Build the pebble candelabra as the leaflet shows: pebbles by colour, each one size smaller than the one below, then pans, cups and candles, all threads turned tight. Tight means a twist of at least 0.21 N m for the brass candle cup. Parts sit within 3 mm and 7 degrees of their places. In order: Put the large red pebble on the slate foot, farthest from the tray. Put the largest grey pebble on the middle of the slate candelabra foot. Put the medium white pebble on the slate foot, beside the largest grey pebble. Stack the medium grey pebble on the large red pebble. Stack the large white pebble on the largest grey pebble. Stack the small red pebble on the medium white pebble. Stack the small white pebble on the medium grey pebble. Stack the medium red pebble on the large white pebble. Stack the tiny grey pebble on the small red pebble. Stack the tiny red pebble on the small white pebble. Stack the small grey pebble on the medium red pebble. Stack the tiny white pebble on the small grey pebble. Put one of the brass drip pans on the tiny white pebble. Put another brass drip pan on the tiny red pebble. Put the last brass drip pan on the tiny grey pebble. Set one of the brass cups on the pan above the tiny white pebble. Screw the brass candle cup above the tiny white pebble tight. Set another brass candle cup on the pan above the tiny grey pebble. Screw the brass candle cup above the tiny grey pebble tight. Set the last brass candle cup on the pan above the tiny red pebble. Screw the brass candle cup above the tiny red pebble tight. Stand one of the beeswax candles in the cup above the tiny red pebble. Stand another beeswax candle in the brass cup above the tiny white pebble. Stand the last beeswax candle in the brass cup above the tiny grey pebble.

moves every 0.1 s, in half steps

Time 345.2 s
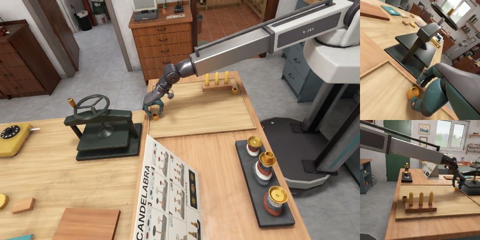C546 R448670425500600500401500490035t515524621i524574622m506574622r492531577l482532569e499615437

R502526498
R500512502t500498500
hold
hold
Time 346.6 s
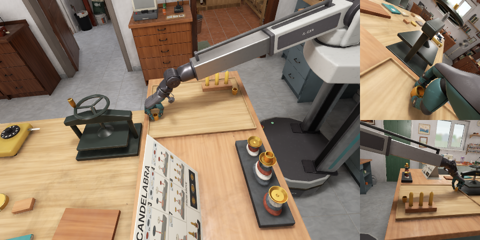C546 R448674425500600500401500490021t515528621i524562623m506565623r492531577l482532569e499619437

R502486500t505535483r500499496l502499496
R504462498500498500500t504531486i497484495m499483493r500499496l502500496
R523448489500490500500t503523491i498488497m499487495r500499496l501499496
R555452471500476500500t502521492i498489497m500488495r500499496l501499496
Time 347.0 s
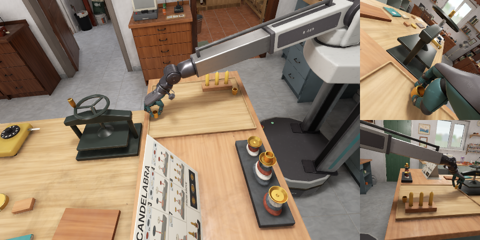C546 R450668424500600500401500487019t515529621i524562623m505565623r492530572l484531563e501613437

R578460458500466500500t502522492r500499496l501499496
R584464452498462500500t502523491m500487495r500499496
R586466452498460498500i497488497r500499496
R588468452500460498500t503523491i497489497r500499496l500501499
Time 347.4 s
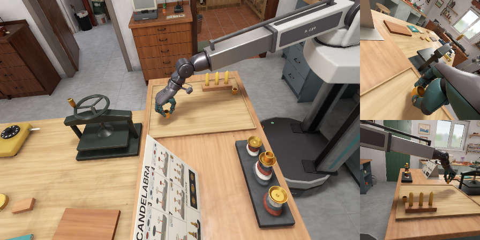C546 R468660414500600500408500461020t515529621i524562623m506566623r492528568l484529559e516606434

R588468452500460498500
R587470450498460500500t503521492i498490497m500488495r500500497l500501499
R586472452498460498500t502519494i499491498m500489496l500501499
R586476452500460498500t502518494m500490496r500501498
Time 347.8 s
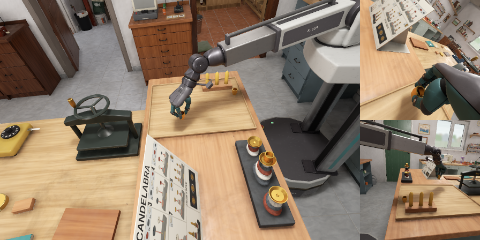C546 R486654403499600500423500437020t515529621i523562623m505565623r492528565l483531557e529600431

R587478450500460498500t502518494i499492498r500501498
R586480452498460498500t502518494m501491496r499501498
R586484452498460498500
R586486452498460498500t502519493
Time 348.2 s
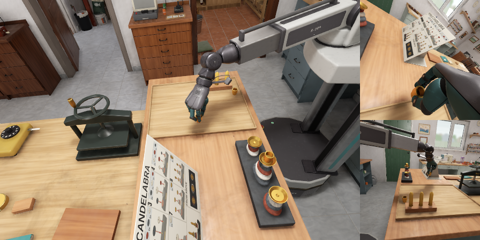C546 R505649393499600500444500417020t515528622i524561623m507565623r492529564l483531556e541597427

R587490450498460498500t502520493m499490496
R586492452500460498500t503520493i498492498
R586496452500460498500t503521493i498491498m499489496
R586498452500460498500
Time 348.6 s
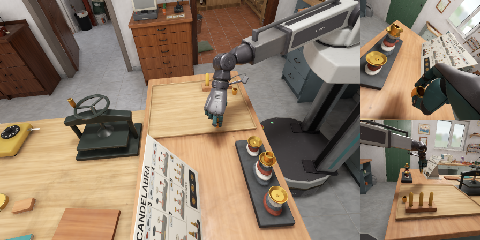C546 R524648382499600500471500404020t514528621i524561623m506565623r492529564l483531556e551595420

R586500452498460498500t503522492
R589500450498460498500
R587500450500462498500
R584502452500462498500
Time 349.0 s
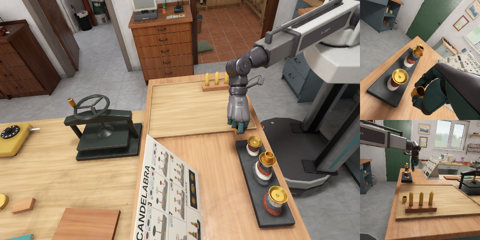C546 R543648371499600500499500400020t514528621i524561623m506565623r492529564l483531556e561595412

R572504459500466498500
R553508471500474498500
R531508483500466498500
R512504495500440498500
